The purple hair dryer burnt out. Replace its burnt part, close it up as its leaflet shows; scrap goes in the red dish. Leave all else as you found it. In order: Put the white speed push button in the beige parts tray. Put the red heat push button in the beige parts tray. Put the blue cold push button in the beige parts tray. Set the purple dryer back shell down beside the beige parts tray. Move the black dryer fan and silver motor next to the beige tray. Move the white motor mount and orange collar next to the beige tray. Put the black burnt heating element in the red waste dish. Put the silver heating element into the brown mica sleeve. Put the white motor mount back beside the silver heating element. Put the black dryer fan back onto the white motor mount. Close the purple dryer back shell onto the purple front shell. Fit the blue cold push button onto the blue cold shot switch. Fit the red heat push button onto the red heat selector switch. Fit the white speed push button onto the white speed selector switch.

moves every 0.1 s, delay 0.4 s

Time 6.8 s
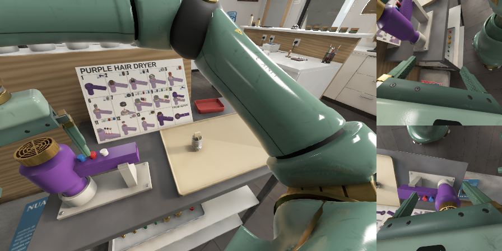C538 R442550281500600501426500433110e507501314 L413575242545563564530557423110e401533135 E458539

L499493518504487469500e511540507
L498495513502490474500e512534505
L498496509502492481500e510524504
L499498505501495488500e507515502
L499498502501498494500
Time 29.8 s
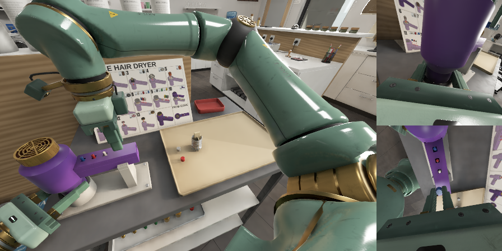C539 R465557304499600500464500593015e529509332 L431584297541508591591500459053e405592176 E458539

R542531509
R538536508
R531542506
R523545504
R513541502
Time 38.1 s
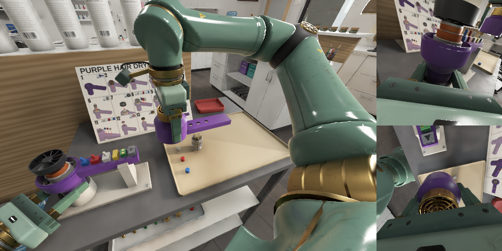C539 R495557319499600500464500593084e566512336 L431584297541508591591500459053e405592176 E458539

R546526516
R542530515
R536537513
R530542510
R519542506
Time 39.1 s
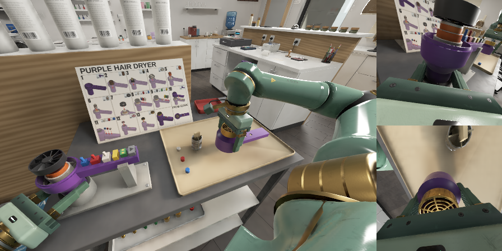C539 R540587336500600500465500594084e609542317 L430584297541508591591500459053e405592176 E458539

hold
R500502500500500500522
hold
hold
hold
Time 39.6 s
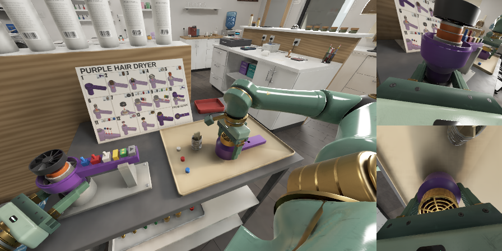C538 R540596336500600500464500593084e611543316 L431584297541508591591500459053e405592176 E458539

R501497499
R501486500
R499473500
R496462499500500500503
R492456497500500500496
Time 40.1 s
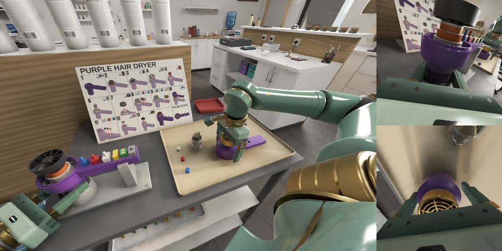C538 R540596336500600500464500593106e611543316 L431584297541508591591500459053e405592176 E458539

R480459493
R467465488500500499490
R459472486e463467526
R456477484499500500497e461465523
R455481483
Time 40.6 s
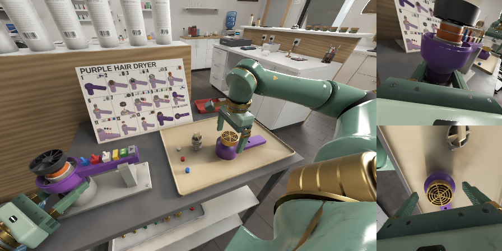C538 R539580335499600500465500594107e609540318 L431584297541508591591500459053e405592176 E458539

R454484483500500500497
R453485483
R452487482500500501496
R451489482
R451490483499500501497
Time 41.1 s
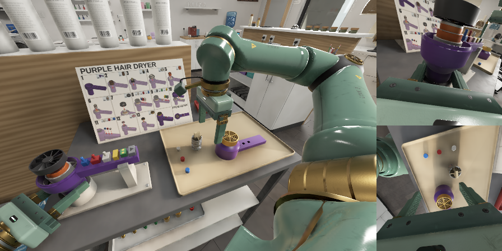C538 R517565327501600500465500594094e589524332 L431584297541508591591500459053e405592176 E458539

R451491483
R451492482500500501497
R451493482
R451494482500500501497
R450495482
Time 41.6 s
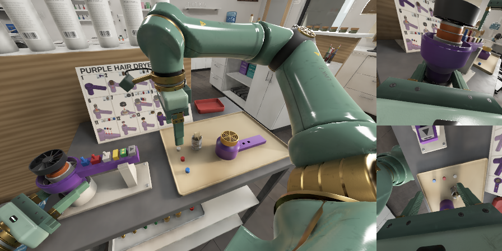C538 R491558317501600500465500594084e560513337 L431584297541508591591500459053e405592176 E458539

R449496482
R450497483
R450499483
R450501482
R451504482
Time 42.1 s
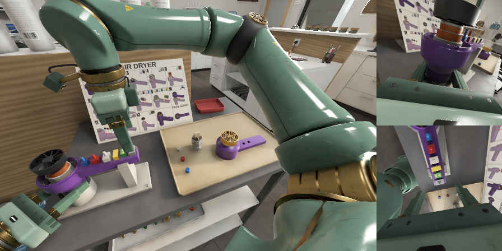C538 R464555307501600500465500594078e532508332 L431584297541508591591500459053e405592176 E458539

R456508485
R465513488
R479516493
R492516498
R499510501
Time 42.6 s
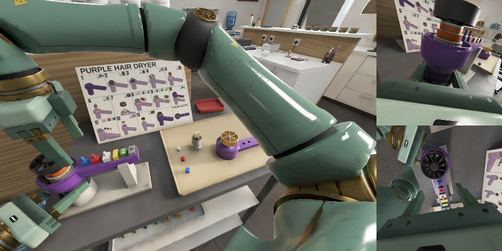C538 R438554296501600500465501594078e507507318 L431584297541508591591500459053e405592176 E458539

R500503501
hold
R500500500500500500470
hold
hold
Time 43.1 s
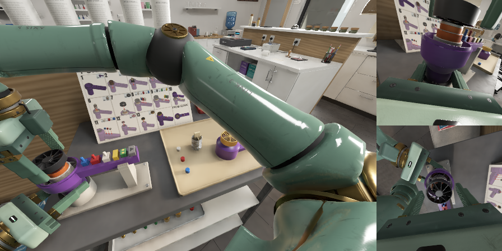C539 R428561292500600500465500594078e498512312 L431584297541508591591500459053e405592176 E458539

hold
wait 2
R500487500
R500474500
R500470499
R500474499
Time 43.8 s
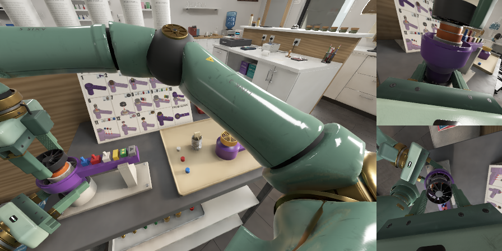C538 R428561293500600500465500594058e498512312 L431584297541508591591500459053e405592176 E458539

R500484500
hold
hold
hold
hold
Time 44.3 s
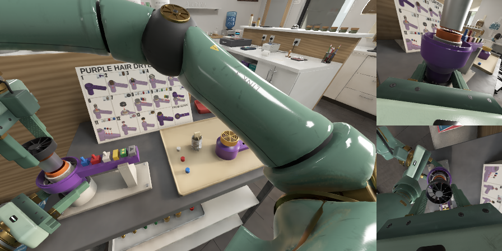C538 R428551293500600500465500594058e498506309 L431584297541508591591500459053e405592176 E458539

R509493506
R520488514
R532491522
R540497527
R544501530
R544504530
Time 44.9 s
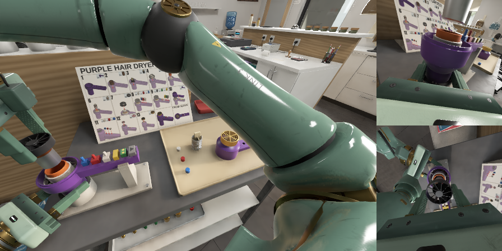C538 R429548294500600500465500594058e500504309 L431584297541508591591500459053e405592176 E458539

R544506530
R544507531
R544508531
R544509530
R543511530
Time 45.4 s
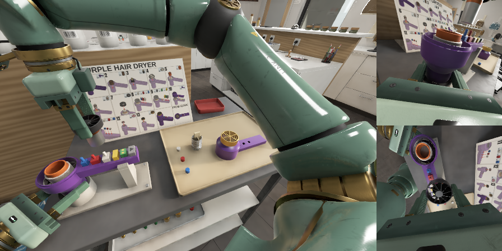C539 R449547309499600500465500594058e520503325 L431584297541508591591500459053e405592176 E458539

R543512530
R543513530
R543513530
R542514529
R542516529
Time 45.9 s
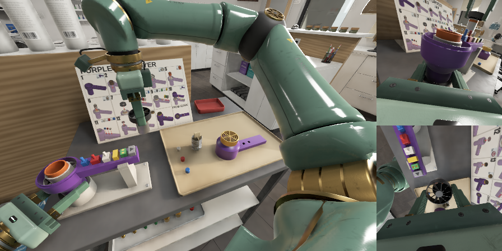C539 R475553328500600500465500594058e550508335 L431584297541508591591500459053e405592176 E458539

R541517529500500500500
R541518529
R540520529
R539523528
R537527527
